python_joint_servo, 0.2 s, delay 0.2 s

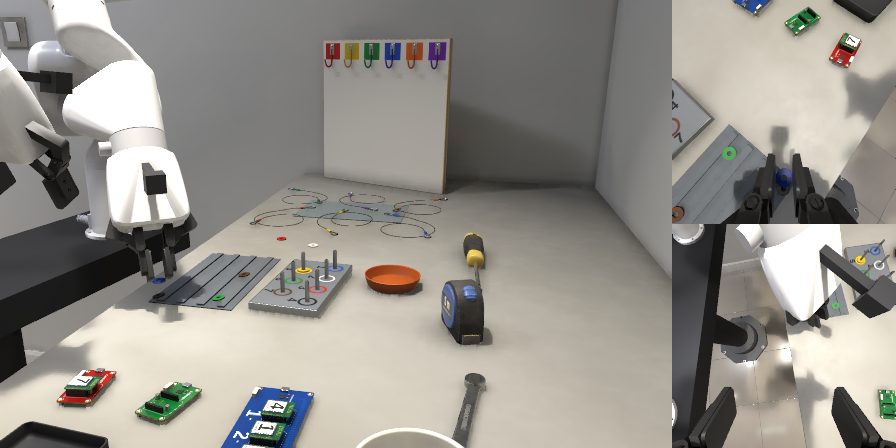R joints 26 -12 -18 129 24 64 -92, 452 -190 189, -6 43 -90, 100 1 -6, 89. L joints 66 20 -23 123 30 11 -23, 511 -61 65, 36 -32 -88, -66 -75 0, 17. Camera 1025 -657 336, -38 88 -28, 92 39 0
right.servo_j([0.457, -0.214, -0.313, 2.249, 0.426, 1.125, -1.610])
right.gripper.move(0.089)
left.servo_j([1.148, 0.352, -0.400, 2.145, 0.519, 0.190, -0.408])
left.gripper.move(0.017)

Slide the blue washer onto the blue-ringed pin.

left.servo_j([1.013, 0.328, -0.442, 2.099, 0.518, 0.270, -0.458])
left.gripper.move(0.015)
